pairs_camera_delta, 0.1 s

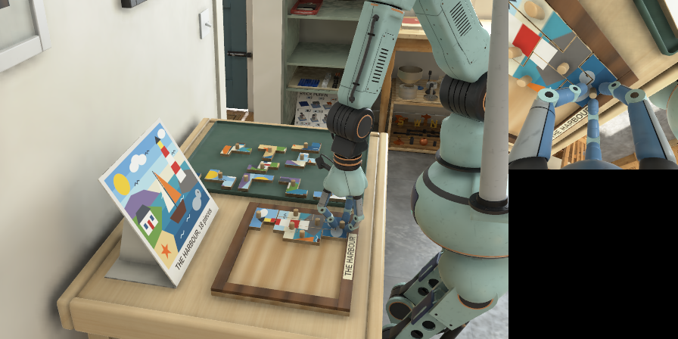R 202 120 1223, 2 87 49, 100 -4 3, 22, tips 0 -19 146, 16 9 147, -16 9 147. Base. Camera 729, -1 -88 -48

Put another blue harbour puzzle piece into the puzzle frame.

position x=+0 y=-13 z=-6 rotation rx=+0.0 ry=+0.2 rz=+0.7 grip=+1 thumb thumb_x=+0 thumb_y=+0 thumb_z=+0 index index_x=+1 index_y=+1 index_z=+0 middle middle_x=-1 middle_y=+1 middle_z=+0 | base forward=+0 left=+0 turn_left=+0.0
